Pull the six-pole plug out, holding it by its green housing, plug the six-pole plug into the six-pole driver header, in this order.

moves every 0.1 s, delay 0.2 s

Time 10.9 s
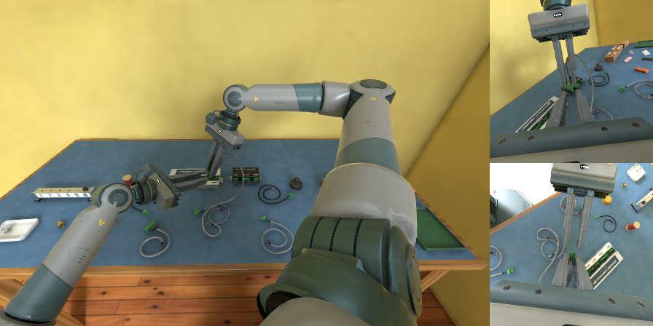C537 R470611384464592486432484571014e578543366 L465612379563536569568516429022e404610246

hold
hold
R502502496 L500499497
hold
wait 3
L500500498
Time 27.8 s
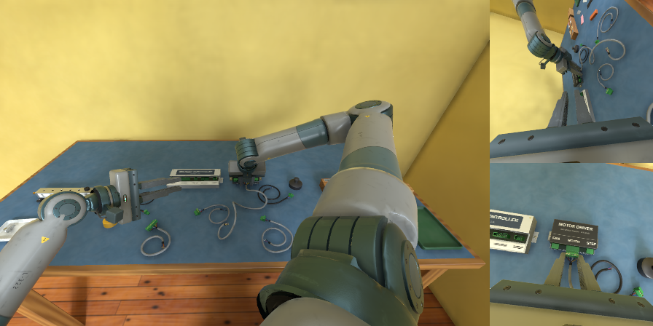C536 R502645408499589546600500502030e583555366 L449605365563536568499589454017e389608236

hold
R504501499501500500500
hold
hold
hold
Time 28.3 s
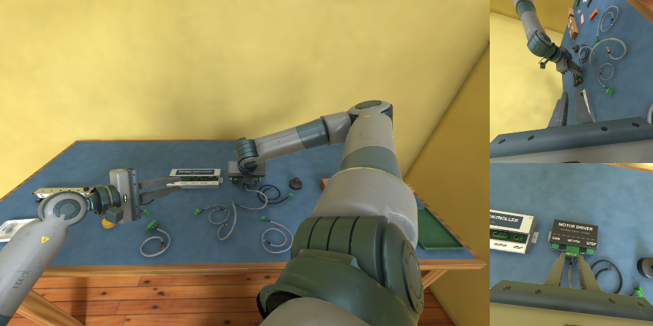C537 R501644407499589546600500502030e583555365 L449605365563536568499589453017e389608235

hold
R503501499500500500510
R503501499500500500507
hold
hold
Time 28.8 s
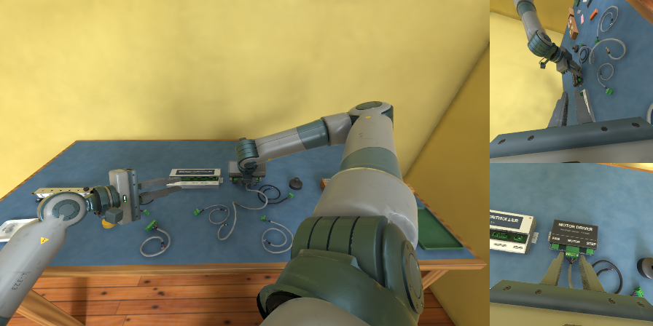C537 R502645408499588547600500502037e584556365 L449605365563536568499589453017e389608235

R504498495
R504498492
R504499490
R503501488
R503502487
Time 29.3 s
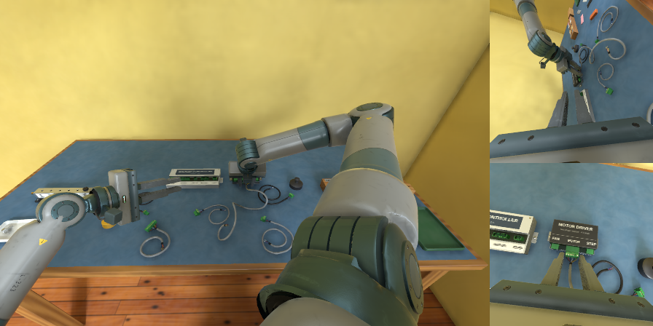C537 R502645406499588547600500502037e585557364 L449605364563536568499589453017e389608234

hold
hold
hold
hold
hold
R503499496500500499490
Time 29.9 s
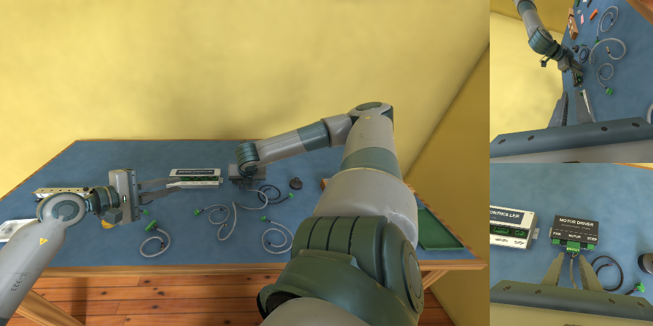C537 R502645404499588547600500502037e584556364 L449605364563536568499589453017e389608234

hold
R503500497
hold
hold
R504500498
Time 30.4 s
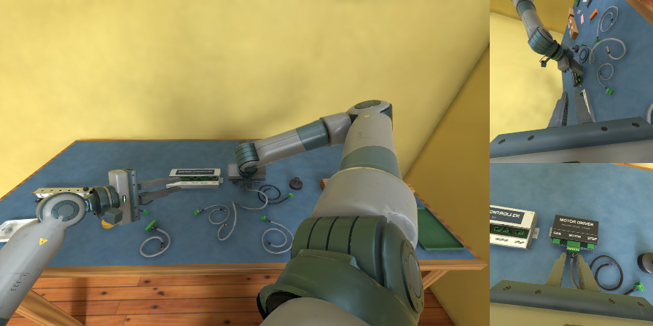C537 R502645403499588547600500502027e583555364 L449605364563536568499589454017e389608234

R504500499
R504499501499501500500
R503499504
R503499507
R503499509
R503499512
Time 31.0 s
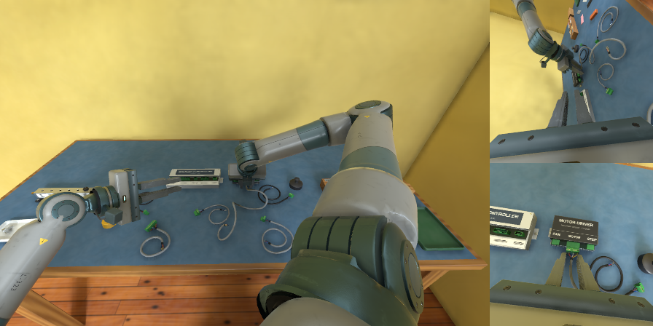C537 R502645404499589546600500501027e584555364 L449605364563536568499589454017e389608234

R503500515
R503500517
R503500518
R503500518
R503500514
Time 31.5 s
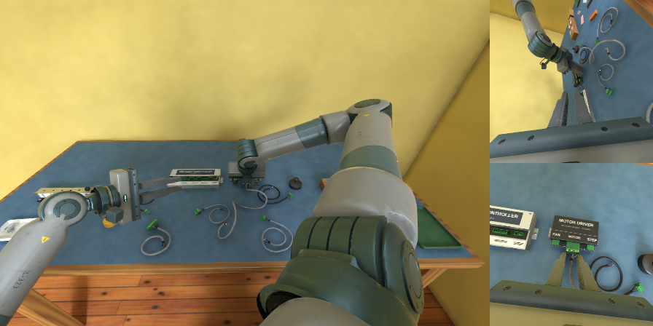C536 R501645407499590543600500502027e583555367 L449605366563536568499589454017e390608237

R503499505
R503499501
R503499497
R503499496
hold
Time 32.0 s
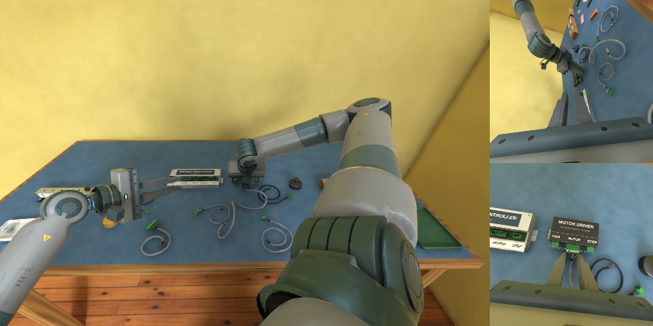C536 R502646408499590543600500501027e582554367 L449605366563536568499589453017e390608237

hold
L500499496
L500499496
hold
hold
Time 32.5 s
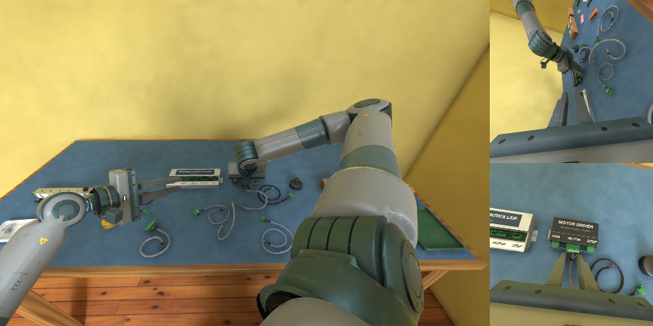C537 R502646405499589546600500501027e583554365 L449605364563536568499588453017e389608234

hold
R504499497500500499511
hold
hold
R503500497500500500500
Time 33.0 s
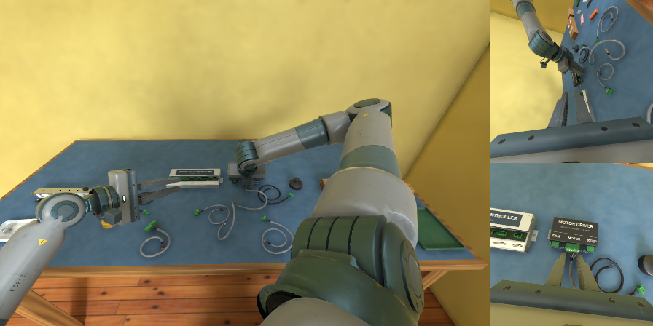C537 R502645405500589546600500501027e583554365 L449605364563536568499589453017e389608234

R503500498
R504499501500499500500
R504498505
hold
hold
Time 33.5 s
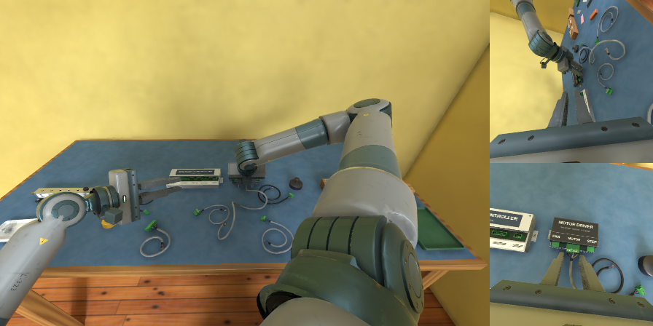C537 R502645406499588547600500501038e583554365 L450605364563536568499589453017e389608234

R503499499
hold
hold
hold
R504500497500500500462
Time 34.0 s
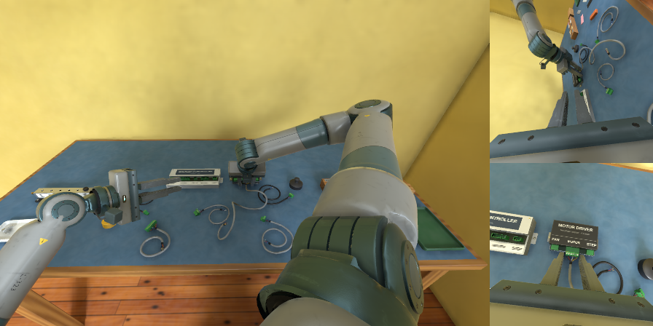C537 R502645407499588547600500502038e583555364 L449605364563536568499589453017e389608234

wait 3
R504500496
R504500494
R504500493
hold
hold
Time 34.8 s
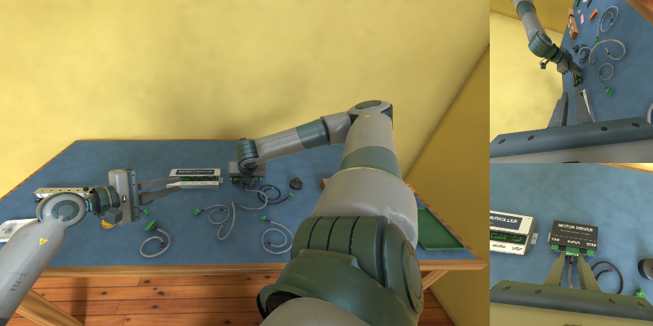C537 R502645407499588547600500502030e584555364 L449605364563536568499589453017e389608234

hold
R504500493499500499530
hold
hold
hold
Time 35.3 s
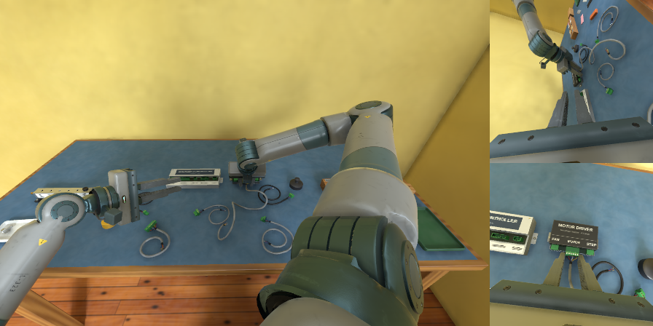C537 R502645406499588547600500502048e584555363 L450605363563536568499589453017e389608233

R504500498
R504496496
R503491493
R503479486
R503468479
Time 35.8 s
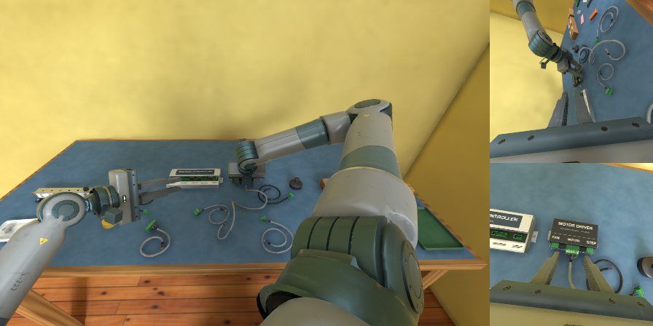C537 R502645406500588547600500502060e583555365 L449605364563536568499589454017e389608234

R503456474
R503452471500500500500
R502456474
R502466479
R502480486
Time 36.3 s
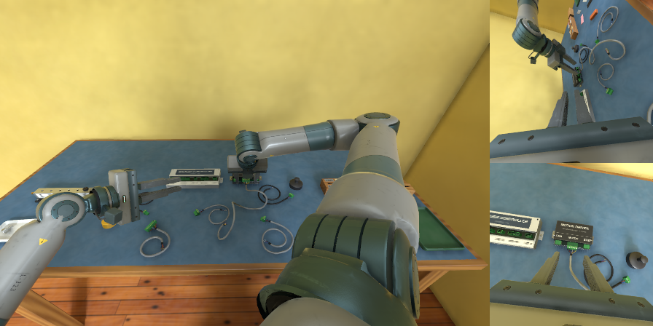C537 R502632400499588547600500502060e588563361 L449605364563536568499589454017e389608234

hold
hold
hold
hold
hold
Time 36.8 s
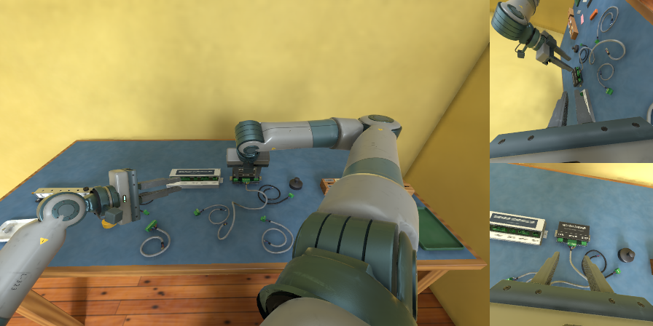C537 R502623395499588547600500502060e588564361 L449605364563536568499589453017e389608234

hold
hold
R501499496
hold
hold
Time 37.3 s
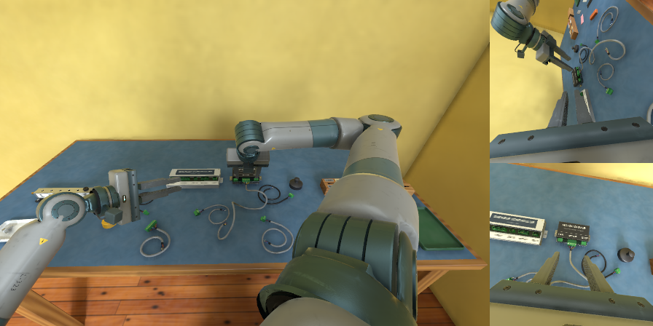C537 R502623395499588547600500502060e588564361 L449605364563536568499589454017e389608234

hold
hold
hold
hold
hold
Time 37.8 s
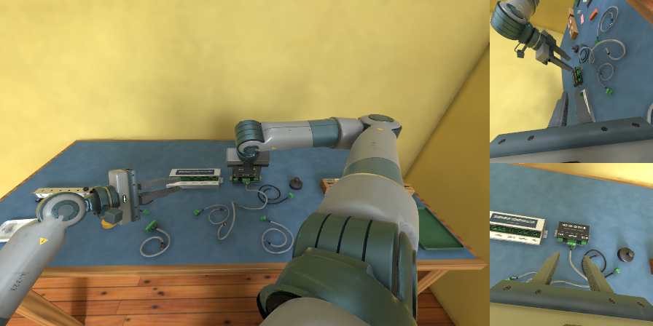C537 R502623395499588547600500501060e588564361 L449605364563536568499589453017e389608234

done
